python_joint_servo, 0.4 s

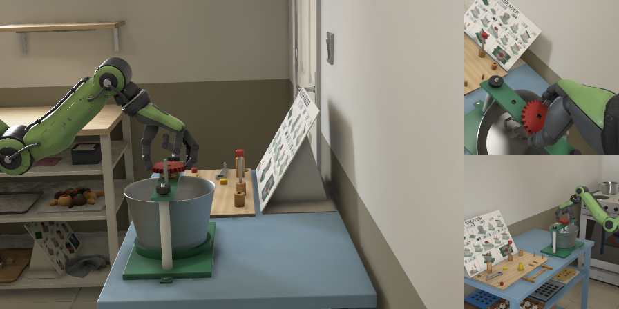R joints 47 -14 83 -95 -19, 657 -17 204, 1 -3 -100, 90 44 0, 69, tips 16 5 124, 24 90 125, 6 88 125, -11 43 56. Torso joints 697. Base. Camera 1203 -1341 571, -28 93 -24, 96 28 -3
arm.servo_j([0.825, -0.247, 1.443, -1.658, -0.336])
arm.gripper.move(0.069)
arm.move_thumb(0.016, 0.005, 0.124)
arm.move_index(0.024, 0.090, 0.125)
arm.move_middle(0.006, 0.088, 0.125)
arm.move_ring(-0.011, 0.043, 0.056)
torso.move(0.697)
base.move(0.000, 0.000, 0.000)

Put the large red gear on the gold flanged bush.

arm.servo_j([0.808, -0.246, 1.438, -1.637, -0.340])
arm.gripper.move(0.054)
arm.move_thumb(0.017, 0.020, 0.123)
arm.move_index(0.023, 0.083, 0.125)
arm.move_middle(0.006, 0.081, 0.124)
